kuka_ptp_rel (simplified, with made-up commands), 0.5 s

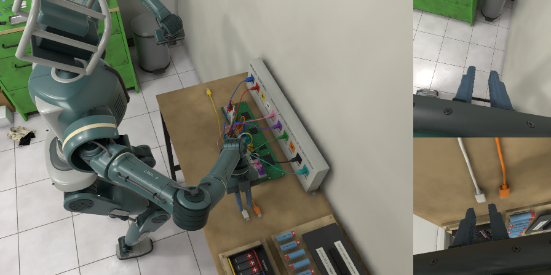R joints 101 57 -123 107 -114 93 -37, 429 -407 49, 0 -58 -82, 100 0 0, 22. L joints 126 47 -131 122 -90 99 -25, 380 324 157, 0 58 -82, 100 0 0, 23. Torso joints 343. Base. Camera 158 -799 1112, 19 53 -82, 94 -33 0

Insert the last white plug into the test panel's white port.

R: PTP_REL {A1 -3.75, A2 -0.22, A3 -1.18, A4 -2.27, A5 -2.92, A6 -3.91, A7 0.33}
